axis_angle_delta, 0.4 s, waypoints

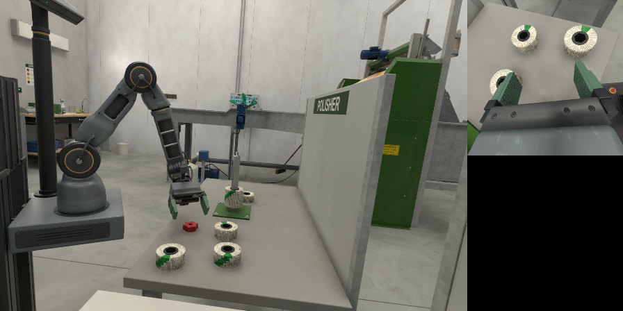R 376 -163 856, 4 -85 -53, -100 -4 -1, 94. Base. Camera 142 -941 1184, 43 89 -17, 90 -42 7

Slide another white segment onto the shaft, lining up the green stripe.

position: -7.5 -8.5 -3.1; rotation: 0.05 0.03 -1.00 23.3
